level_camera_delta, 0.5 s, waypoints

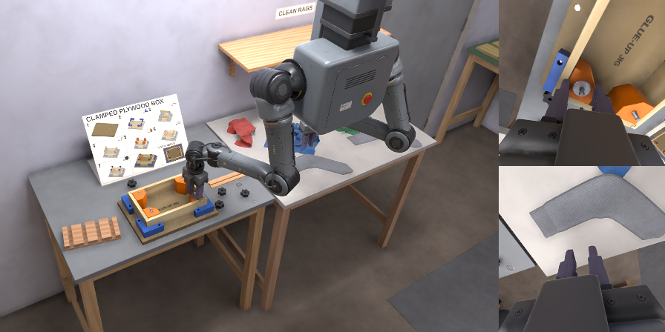R 361 1253 1667, 0 100 0, 92 0 39, 22. L -105 1324 1387, 0 100 0, -78 0 63, 38. Base. Camera 1420, 5 64 76, 100 -8 0

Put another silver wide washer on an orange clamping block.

R500500500 L516472505500506500503 B500500500
